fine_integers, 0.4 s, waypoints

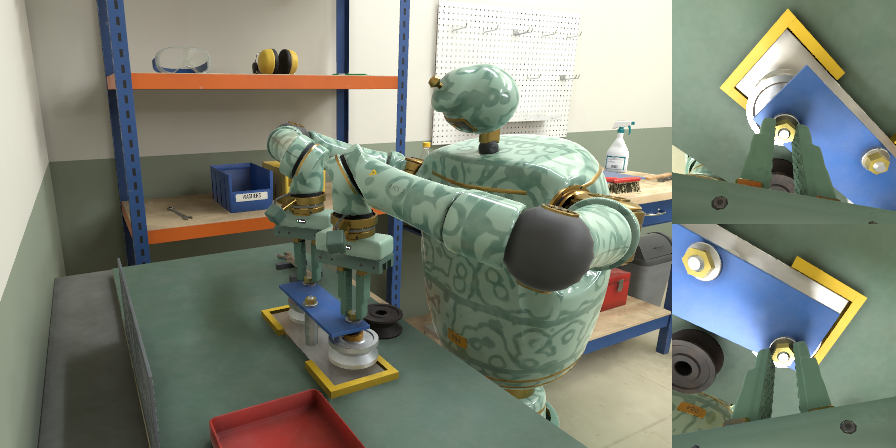R 460 -75 118, -2 1 -100, 65 -76 -2, 18. L 463 96 118, 0 1 -100, 50 -86 -1, 16. Base. Camera 822 716 446, -45 -85 -26, -88 47 0
46044,-7491,11822,-29361,-10828,278,1846,46293,9563,11790,-30261,-8185,44,1632,0,0,0

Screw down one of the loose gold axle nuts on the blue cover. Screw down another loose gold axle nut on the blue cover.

46267,-7411,11906,-31027,4517,226,34,46325,9554,11804,-30573,7268,-23,34,17,13,6
